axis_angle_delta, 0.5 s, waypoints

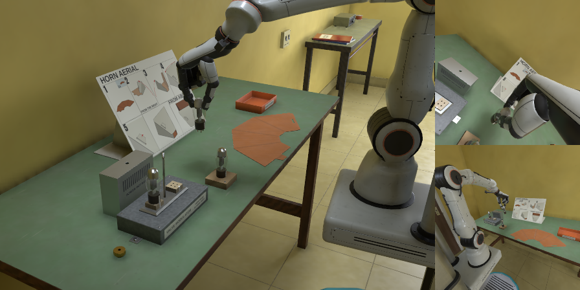R 578 78 239, 0 -9 -100, 100 -9 1, 8, tips 22 45 176, 22 85 178, 9 64 89, -14 61 80, -31 59 72. Camera 99 1145 667, 33 -84 -43, -93 -37 2

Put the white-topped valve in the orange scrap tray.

position: 0.7 -20.2 0.0; rotation: -0.99 0.12 0.00 7.5; gripper: 0.0; thumb: 0.4 4.0 -1.6; index: 0.8 -4.2 -2.0; middle: 0.0 0.0 0.0; ring: 0.0 0.0 0.0; little: 0.1 0.0 0.1
